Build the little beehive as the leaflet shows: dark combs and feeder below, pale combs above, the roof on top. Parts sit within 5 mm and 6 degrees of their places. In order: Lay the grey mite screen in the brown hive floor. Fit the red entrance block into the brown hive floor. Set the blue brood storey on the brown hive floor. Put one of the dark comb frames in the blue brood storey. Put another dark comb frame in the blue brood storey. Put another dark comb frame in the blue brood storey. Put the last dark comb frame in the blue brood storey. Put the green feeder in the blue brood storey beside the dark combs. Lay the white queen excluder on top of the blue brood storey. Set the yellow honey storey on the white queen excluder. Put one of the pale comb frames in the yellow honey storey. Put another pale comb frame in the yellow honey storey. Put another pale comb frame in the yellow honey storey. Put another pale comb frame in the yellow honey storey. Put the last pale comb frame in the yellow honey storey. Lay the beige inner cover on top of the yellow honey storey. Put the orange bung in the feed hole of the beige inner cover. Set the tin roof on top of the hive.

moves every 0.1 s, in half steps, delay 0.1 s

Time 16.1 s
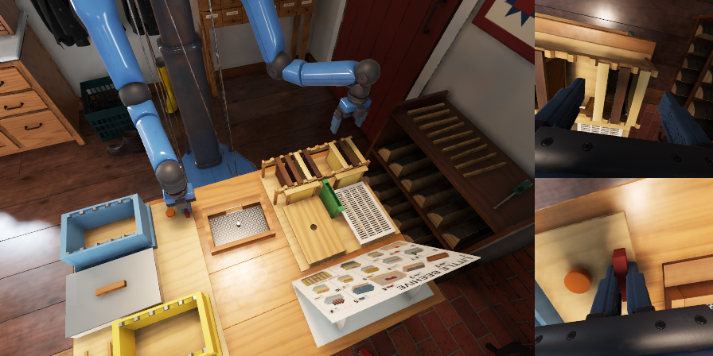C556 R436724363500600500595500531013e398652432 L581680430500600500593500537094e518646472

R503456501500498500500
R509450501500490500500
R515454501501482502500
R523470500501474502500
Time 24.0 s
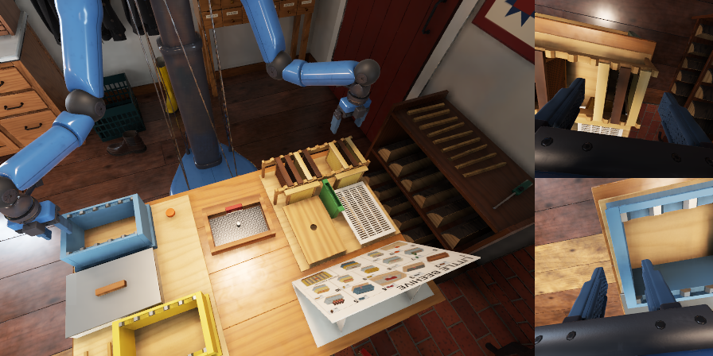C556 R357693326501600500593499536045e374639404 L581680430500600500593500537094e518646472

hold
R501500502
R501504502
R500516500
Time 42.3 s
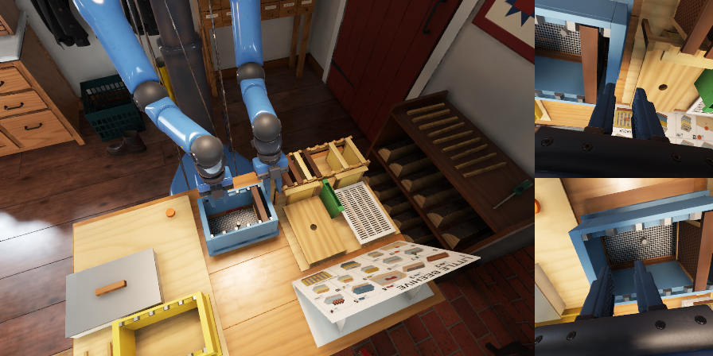C556 R474684352502600495594500533028e420638413 L516685362513595470594497533024e492646455

R575510561492500496500 L580496565492500490500
R575512561492498496500 L573496569492500490500
R575512561492498496500 L568496573492498490500
R575510562490498497500 L562498580493498492500
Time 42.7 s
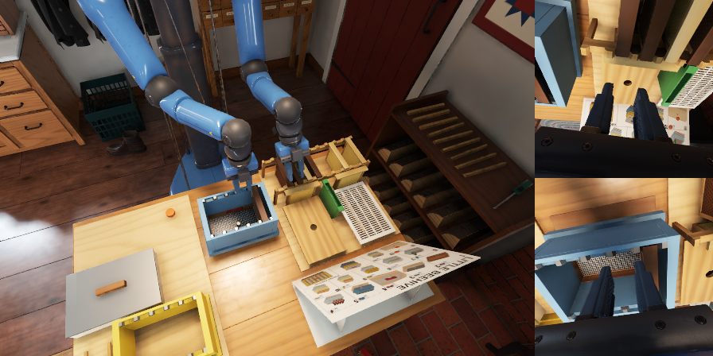C556 R491687365504599488594500534028e426639420 L534684377520591465594492533028e495651468

R575508562490498497500 L557498584493500492500
R577508562492498496500 L552498588495500491500
R576510560492500496500 L547496590495500491500
R574514559492500496500 L544498593495500491500
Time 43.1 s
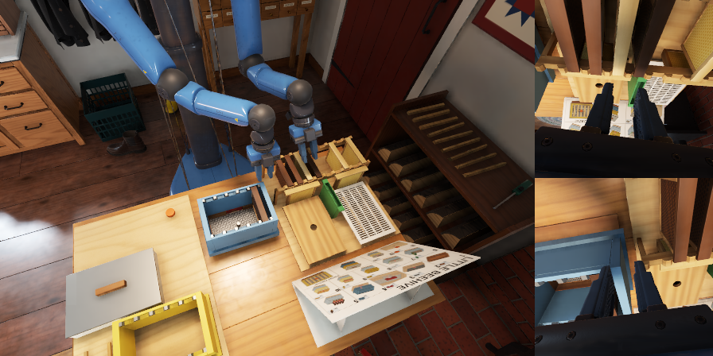C556 R509689379506598482594501535028e433637427 L547683396525588460593489534028e492654483

R569518558492498496500 L540498594495500491500
R558522549494498496500 L537500593495498493500
R539526533 L537504591494498494500
R521522516497500497500 L531512576495500493500
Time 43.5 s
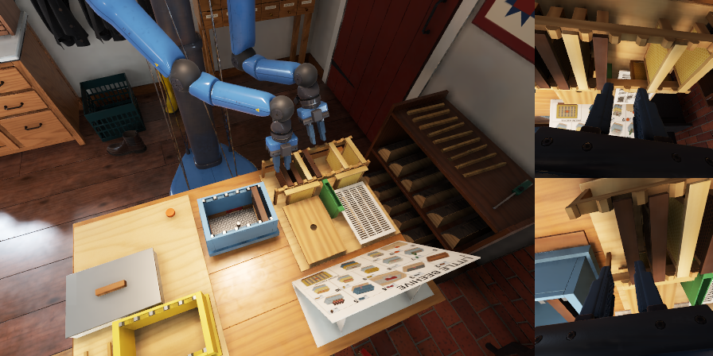C556 R523694391508597477594501535028e442631432 L556683417530585456593485535028e484655495

L520522550498500494500
R500502500 L509520526
L503510509
hold
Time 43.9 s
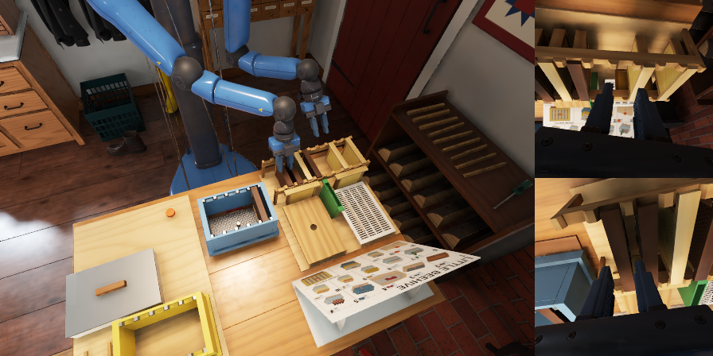C556 R525696392509596475594500535028e444630433 L560687427532583454592483535028e477655499

hold
hold
R498518501503498501500
R498534501
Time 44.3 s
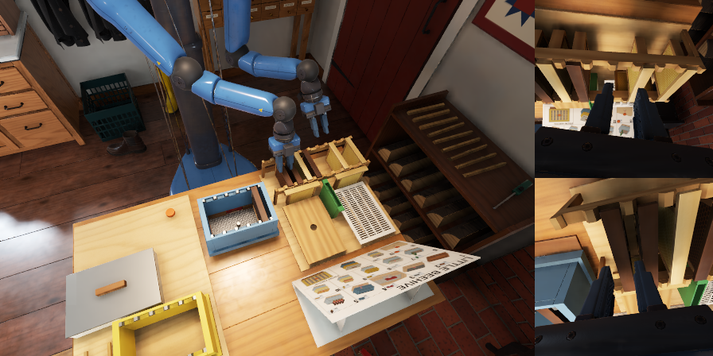C556 R525696392509596475594500535028e444630433 L560687427533583454592483535028e477654499

R500538500
R502534499
R500520500
hold
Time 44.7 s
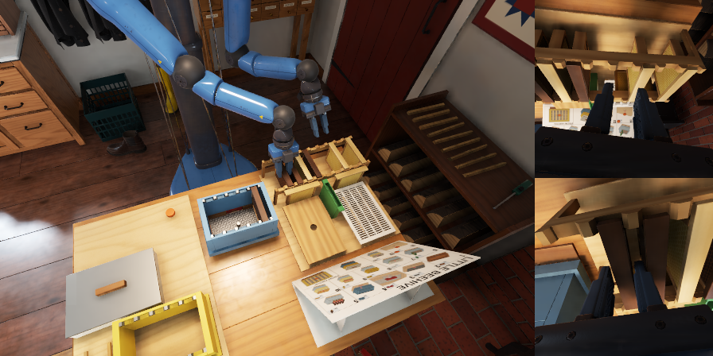C556 R525704392509597477593500536028e446628432 L560687427533583454592483535028e477654499

hold
R500500500500500500472
R500500500
hold
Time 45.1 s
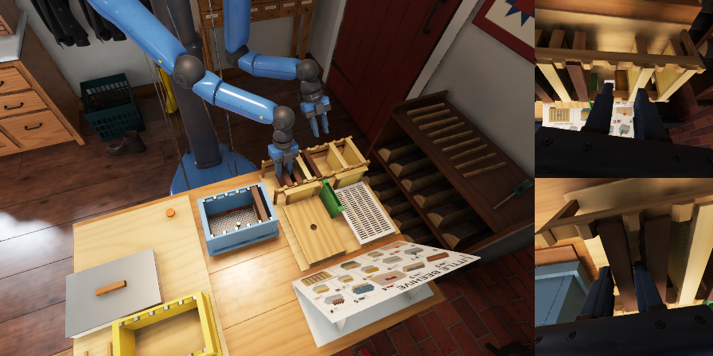C556 R525704392509597477593500536028e446628432 L560687427533583454592483535028e477654499

hold
hold
hold
R501496502
R501474502
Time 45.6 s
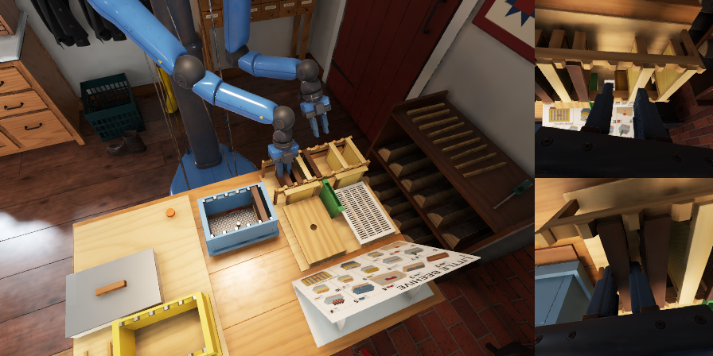C556 R525704392509597477593500536019e446628432 L560687427533583454592483535028e477654499

R500448500
R500422500
R499402498
R497400497
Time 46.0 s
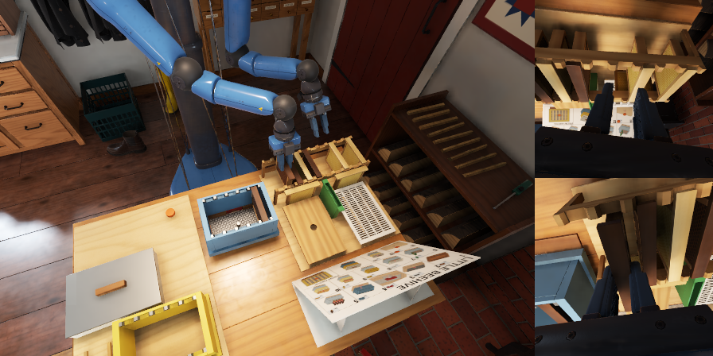C556 R525691392509597477593500536019e444630432 L560687427533583454592483535028e477654499

R492412490
R476438468
R458462443
R445476424500502500500
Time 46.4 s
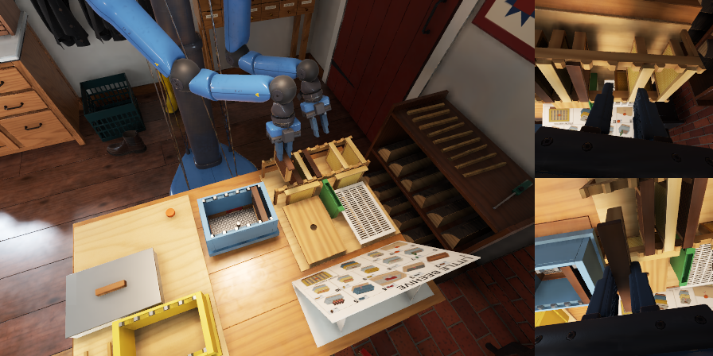C556 R521674387509597477593500536019e443631431 L560687427533583454592483535028e477654499

R438480416
R436482415500502500500
R436482415
R438486416498502501500
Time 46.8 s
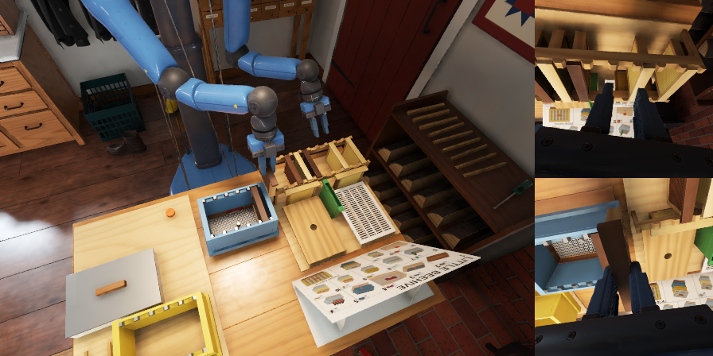C556 R507670368509597477594499535019e436633424 L560687427533583454592483535028e477654499

R440492420
R453504438498502501500
R469516460500502500500
R485512482
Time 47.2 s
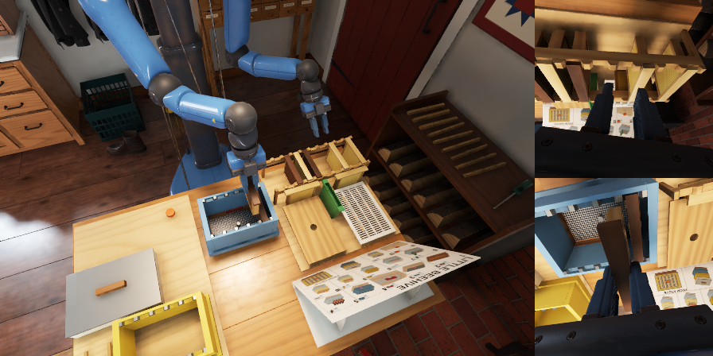C556 R495670353509597476594500534019e431634417 L560687427533583454592483535028e477654499

R497504497
hold
hold
R500514500
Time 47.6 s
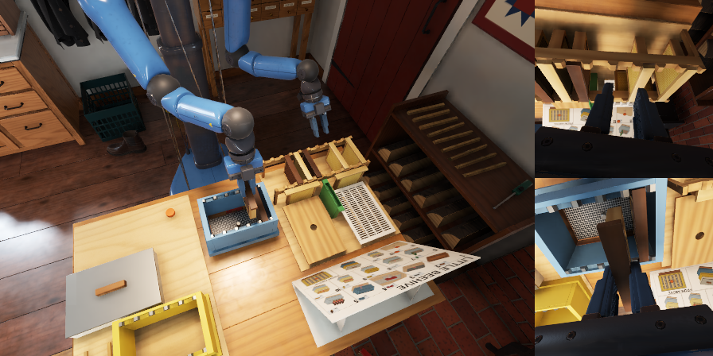C556 R494671352509597476594500534019e430634416 L560687427533583454592483535028e477654499

R499534498499500498500
R499554498
R500566500497500499500
R500570500495500498500
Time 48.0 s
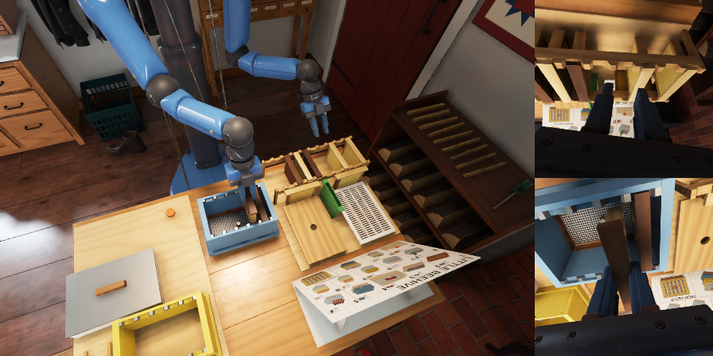C556 R494680351509597476594499534019e429635417 L560687427533583454592483535028e477654499

R500568500
R500554500
R500538500
R500522500
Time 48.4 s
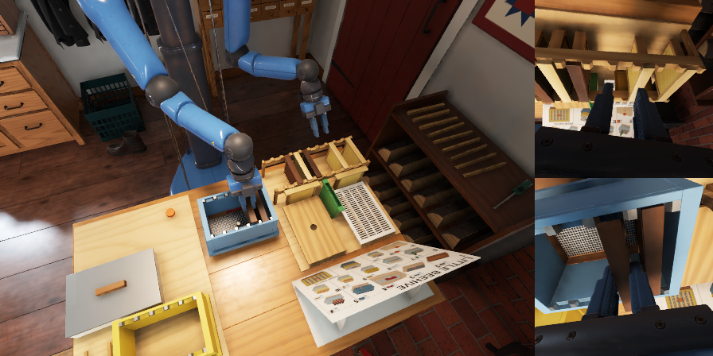C556 R494694351510596474594499534019e427637418 L560687427533583454592483535028e477654499

R500510500
R499504503
R498504505
R498506505
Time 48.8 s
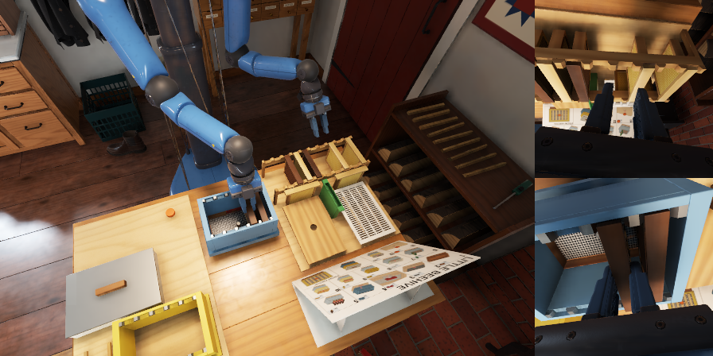C556 R494696351510596473594499534019e427637418 L560687427533583454592483535028e477654499

R501508502503500501500
R500508500504500501500
R500506500503500501500
hold
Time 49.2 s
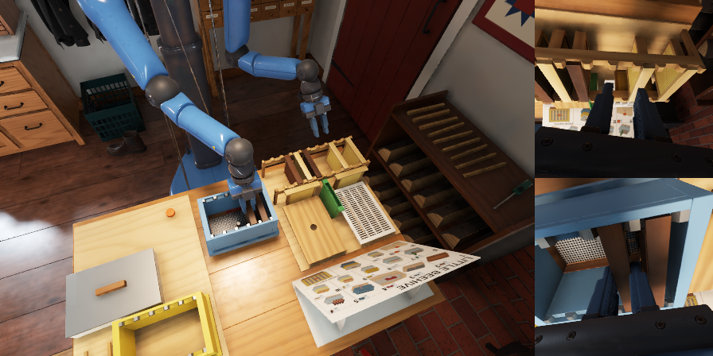C556 R494698352509597476594499534019e428636418 L560687427533583454592483535028e477654499

hold
hold
R499506498499500498510
R499504498499500498508
hold
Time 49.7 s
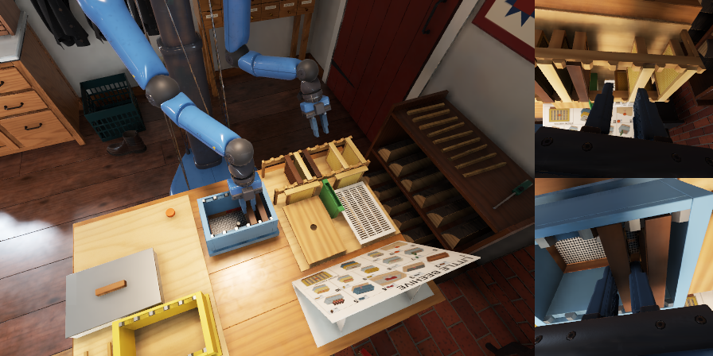C556 R494698352509597477594499534019e428636417 L560687427533583454592483535028e477654499

hold
R500490500 L493494492501500502500
R501466502 L483484481504500505500
R497452503 L469486460508498510500
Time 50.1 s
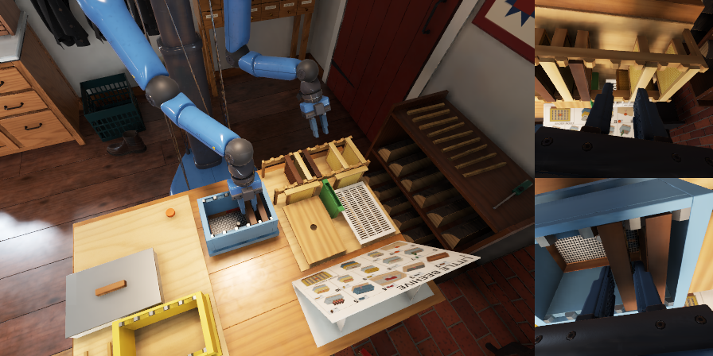C556 R494697351510597476594499534027e428636417 L559686426532584455592484535028e477655499

R492450507502502499500 L450498437512498515500
R477456519505502496500 L440512426515498518500
R454462538507504491500 L438518420516498520500
R437468554511504488473 L436522421516498520500
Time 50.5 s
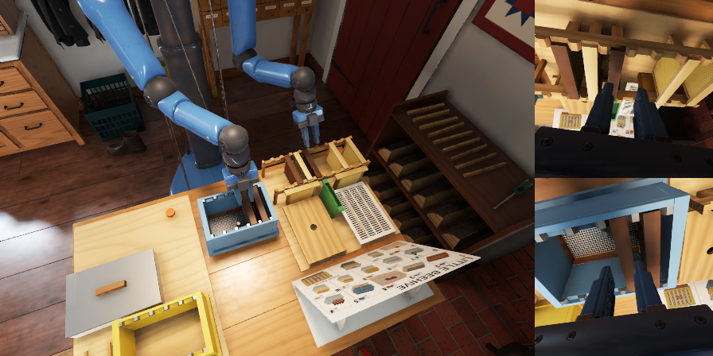C556 R490686355512597478594496533027e425638419 L548687412522591464593491536028e485655494

R429472563514504485500 L437524425516498520500
R426474567514506485500 L446528438512498517500
R426476567514506486500 L464530458508500510500
R426476567514504486500 L482526479505500507500
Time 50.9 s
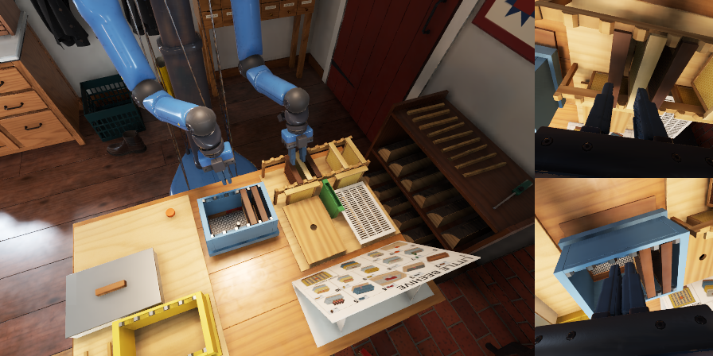C556 R475680369523596486594482528000e410648429 L535693397511596475593499537028e492654482

R426476567514504485500 L495512493
R426476567514506485500 L500502500
R426474567514506486500
R425474565514506486500
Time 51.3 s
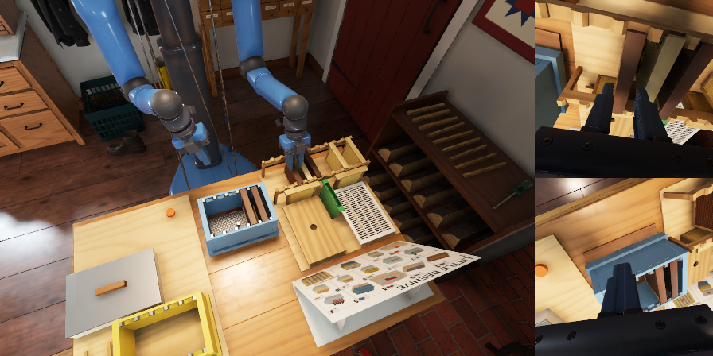C556 R459674383533594494592468522000e396654441 L534696395509597476593500537028e493654479

R427476564514504485500
R428480566514504485500
R429482563514506485500
R439492556512504487500
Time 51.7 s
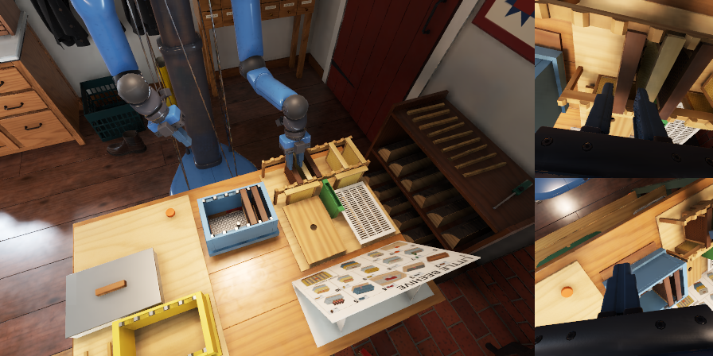C556 R442669398544590502589456515000e384655456 L534696395509597476593500537028e493654479

R458508538508502493500
R478514521505502496500
R492508507
hold
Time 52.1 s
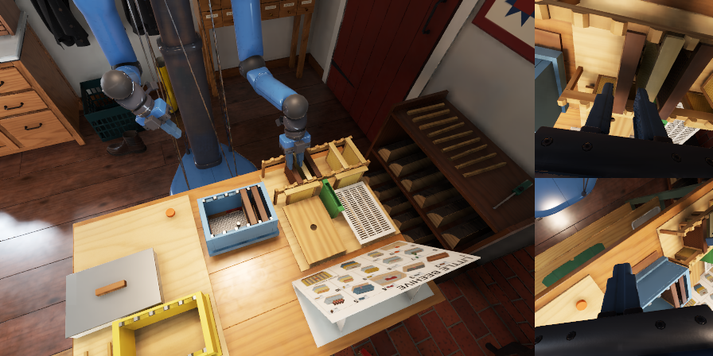C556 R434670405550587505586450510000e379654469 L534696395509597476593500537028e493654479

R500502500
hold
L498508501
L499524498499502498500
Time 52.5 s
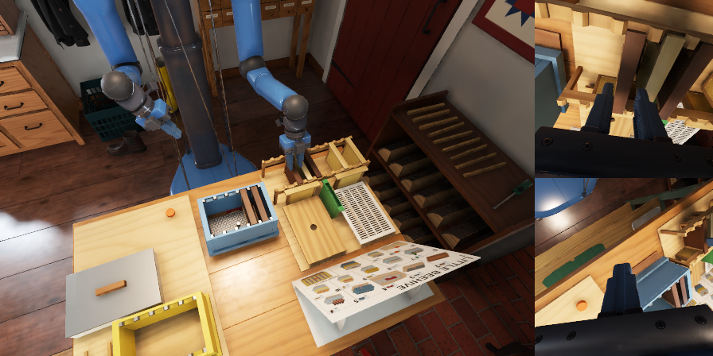C556 R435670405550587505586450510000e379654469 L534696395509597476593500537028e493654479

L499536498
L500540500
L500530500
hold
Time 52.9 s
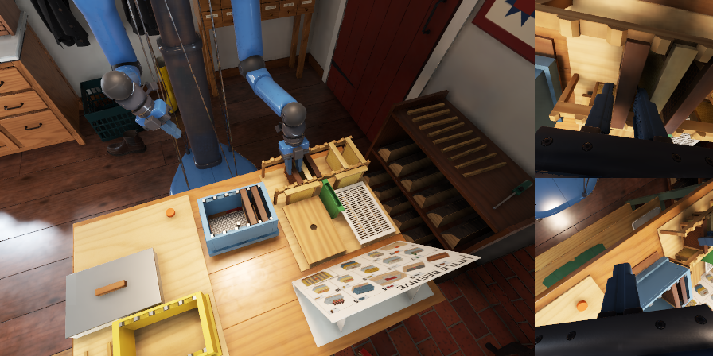C556 R434670405549587505586450510000e379654469 L534704394510596476593500536028e492654480

hold
L499500503500500500472
hold
L500500500
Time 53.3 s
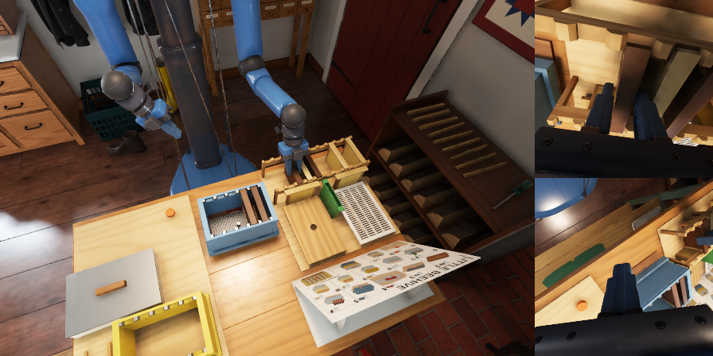C556 R434670405549587505586450510000e379654469 L533704395510596475593500536028e492654480

hold
L499496498
L500476500
L500452500
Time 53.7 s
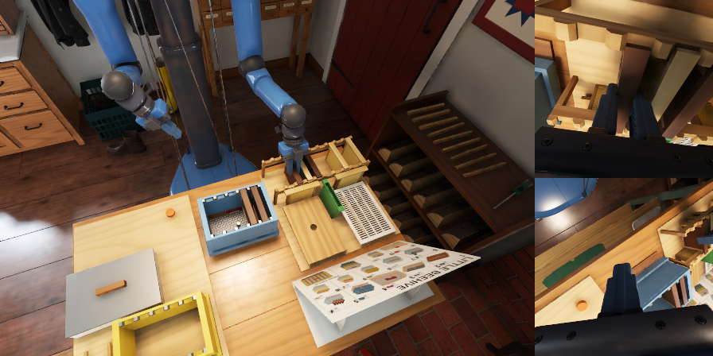C556 R435670405549587505586450510000e379654469 L533704395510597476593500536019e492654480

L500428500
L500410500
L499404498
L496410495
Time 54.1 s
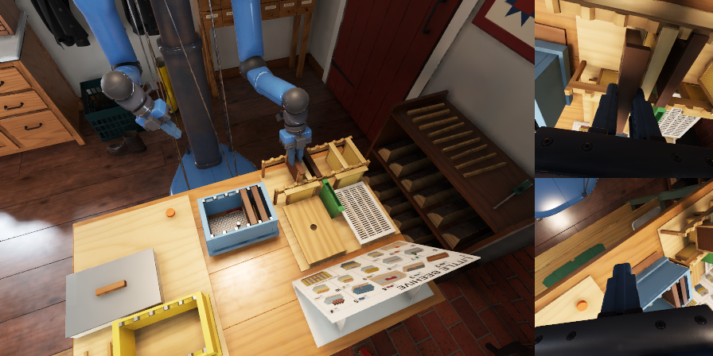C556 R434670405549587505586450510000e379654469 L533689395510596475593500536019e493653478

L481434481
L463460462
L445476445
L432484435501502502500
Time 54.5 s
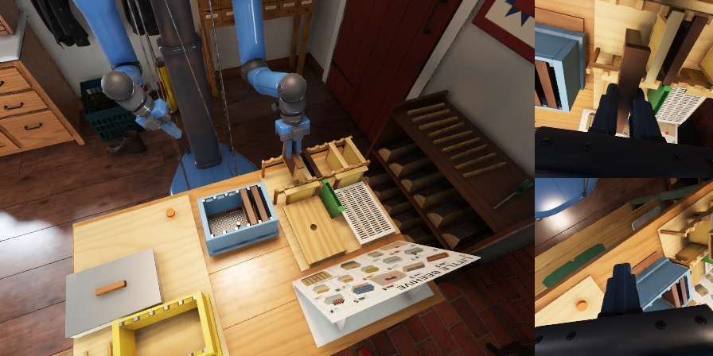C556 R435670405549587505586450510000e379654469 L529675390510596476593500536019e495652471

L427486431
L427486431500502500500
L428486430
L428486430498502501500
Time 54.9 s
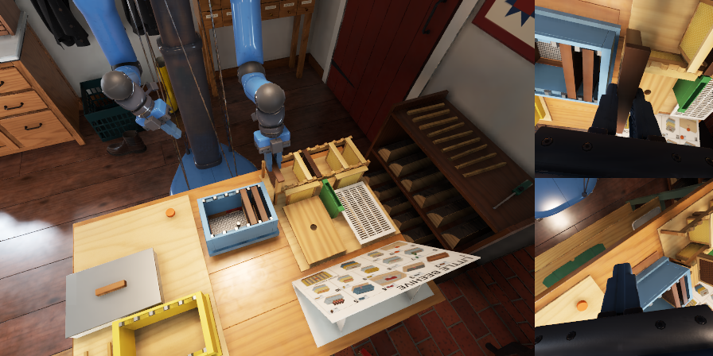C556 R434670405549587505586450510000e379654469 L511671373510597476594499535019e493648460

L427486431
L427486431
L429490432500502500500
L433496437
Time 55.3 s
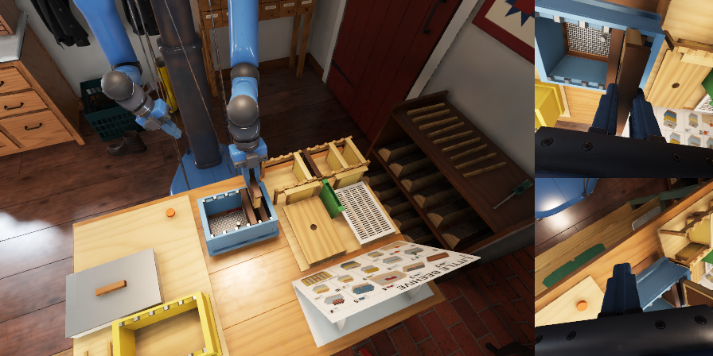C556 R435670405549587505586450510000e379654469 L495669358509597476594499534019e488643448

L449508452498502501500
L470516468
R501498502 L487512488
hold
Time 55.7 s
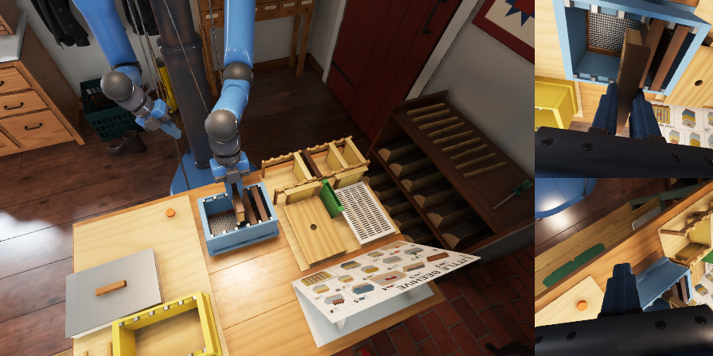C556 R434670405549587505586450510000e379654469 L485671348509597476594499533019e483637439

L501500502
hold
L500504500
L500524500
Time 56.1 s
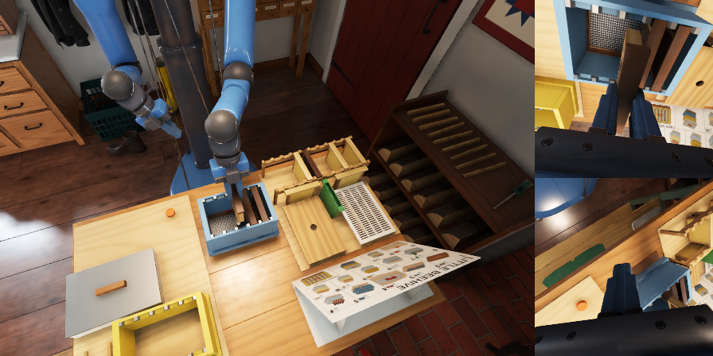C556 R435670405549587505586450510000e379654469 L485671348509596475594500533019e483637439

L502550499
L503576501497500499500
L502588499496500499500
L500578500496500499500
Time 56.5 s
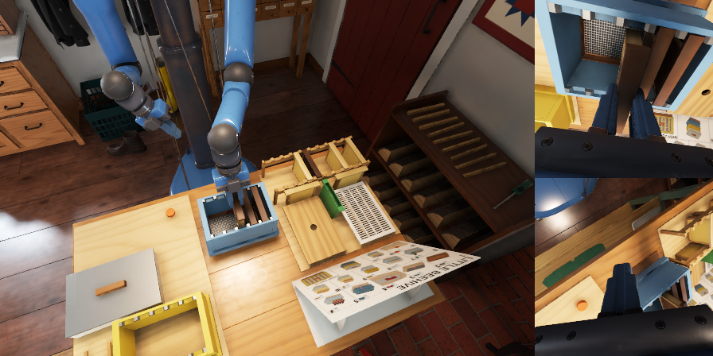C556 R434670405549587505586450510000e379654469 L485684348509596475594500533019e483639441

L500558500
L500534500
L501514502
L499504503
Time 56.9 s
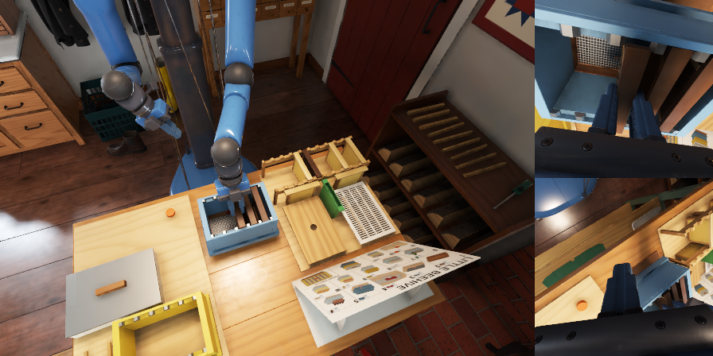C556 R434670405549587505586450510000e379654469 L485696348509596473594500533019e483640444

L498502505
L499504504
L501506502503500501500
L500508500505500502500
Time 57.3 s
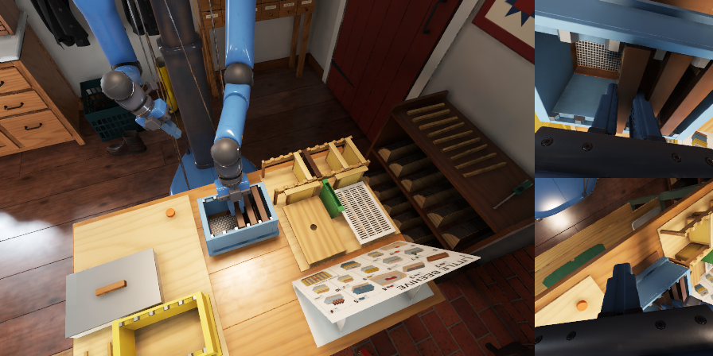C556 R434670405549587505586450510000e379654469 L485697349509596473594500533019e483641444

L499506498
L499504498
L500500500
hold
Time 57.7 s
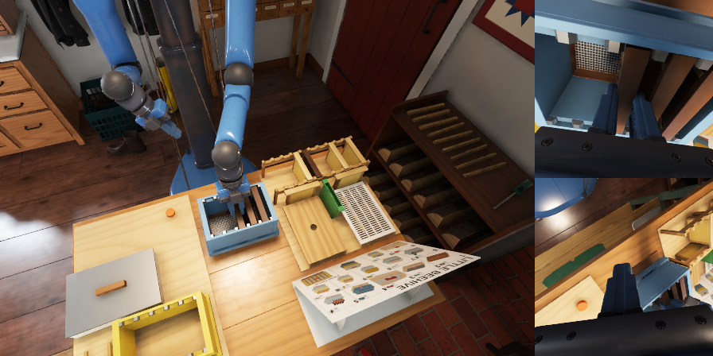C556 R434670405549587505586450510000e379654469 L485698348509597475594500533019e483640443

hold
L500500500500500500510
L500500500500500500508
hold
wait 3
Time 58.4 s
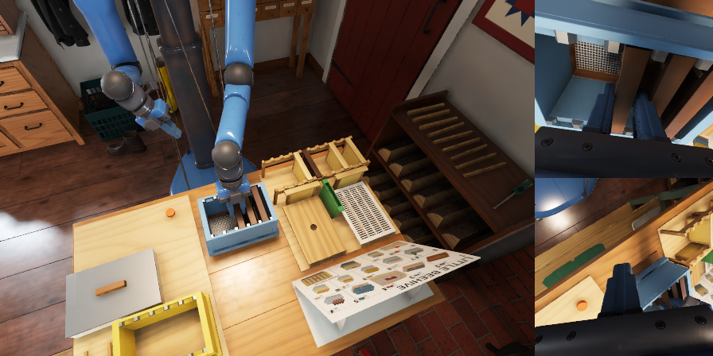C556 R434670405549587505586450510000e379654469 L485698348508597475594500533029e483640443

L500494500
L500476500
L501458502
L506452504
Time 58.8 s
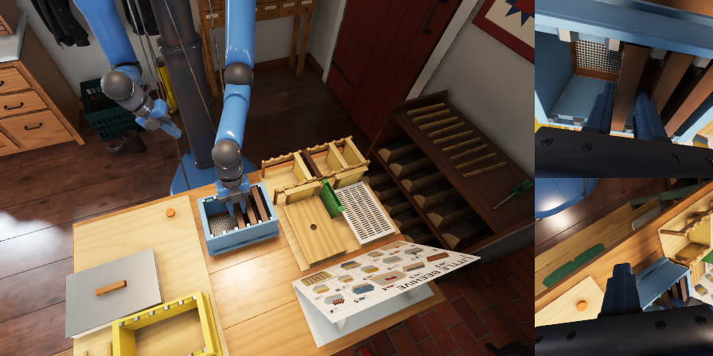C556 R434670405549587505586450510000e379654469 L485696348508597475594500533027e483640443

L515458512
L539474531
L560488551
L575498562500498500500
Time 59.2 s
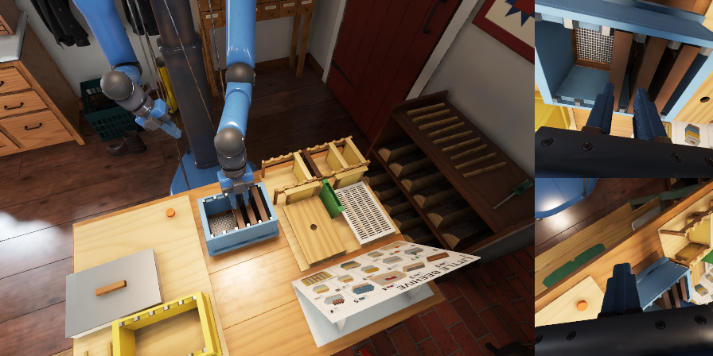C556 R434670405550587505586450510000e379654469 L490687352508597475594500533027e485642446

L580504565
L581506567502498499500
L579508567
L578508566
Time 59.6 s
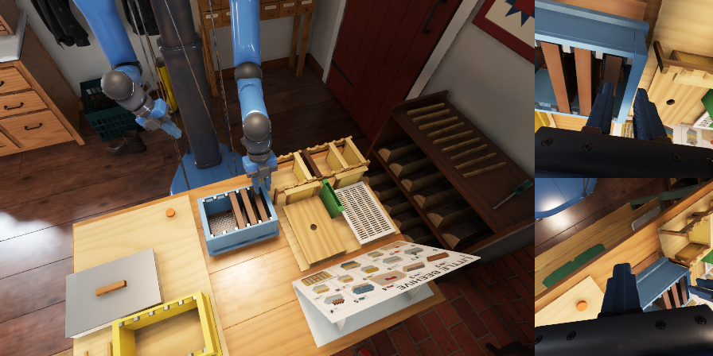C556 R435670405549587505586450510000e379654469 L507687366508597475594500534027e491648458

L580508565
L580506565500498500500
L581506567
L581508567502498499500
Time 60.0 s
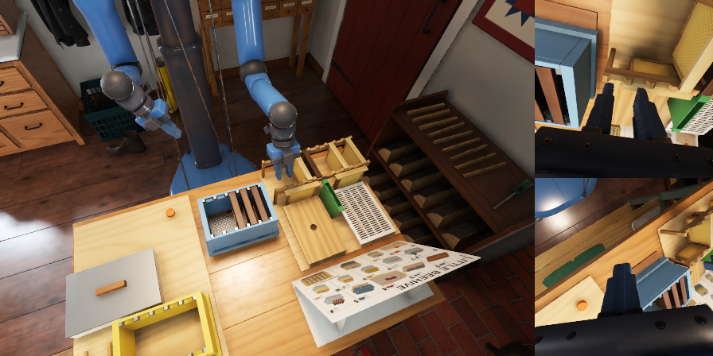C556 R434670405550587505586450510000e379654469 L525689380508597475594501535027e494651468

L578508566
L578510564499498498500
L572516559499498498500
L554524545
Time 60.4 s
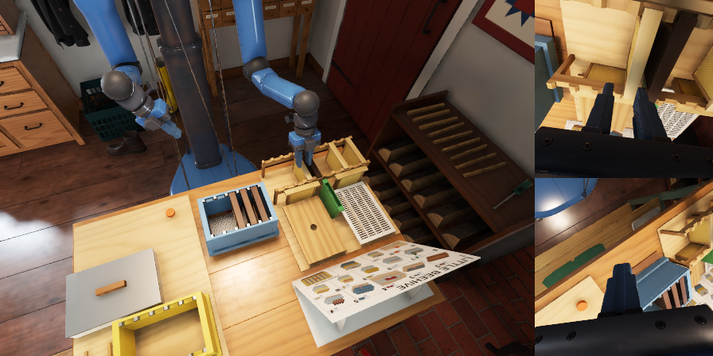C556 R434670405550587505586450510000e379654469 L543691395509597476593501536027e497653475

L533526528
L515516514
L503506503
hold
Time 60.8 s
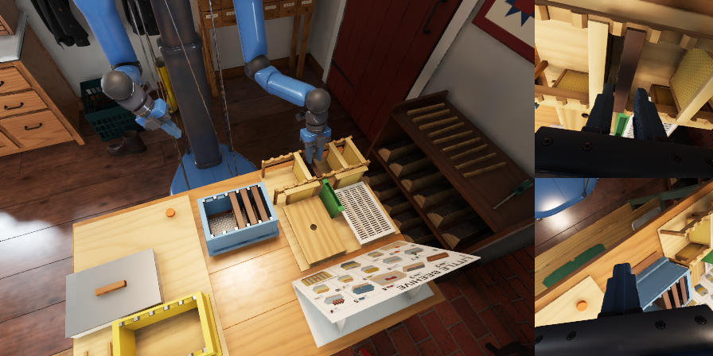C556 R435670405549587505586450510000e379654469 L551696402509597476593500536027e497653478

hold
L498516501500498500500
L498532501
L497538499
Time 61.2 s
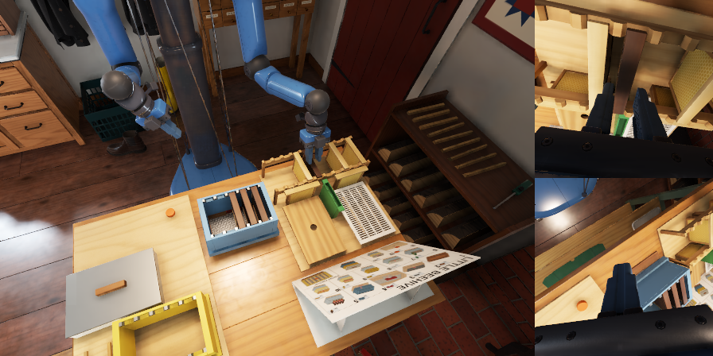C556 R434670405549587505586450510000e379654469 L551697402510597476593500537027e497653478

L499534498
L500520500
hold
hold
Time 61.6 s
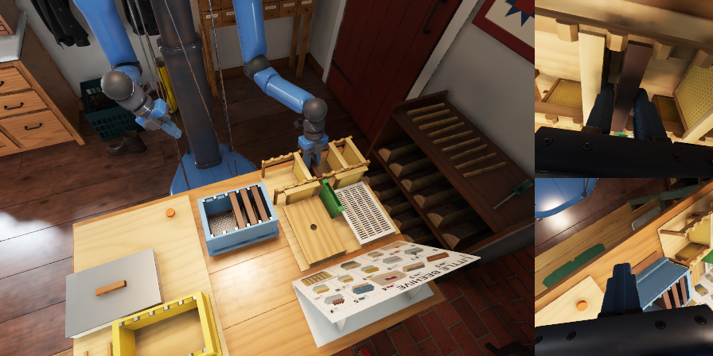C556 R434670405549587505586450510000e379654469 L551704402510597476593500537027e497653479

L501500502500500500473
hold
L500500500
hold
hold
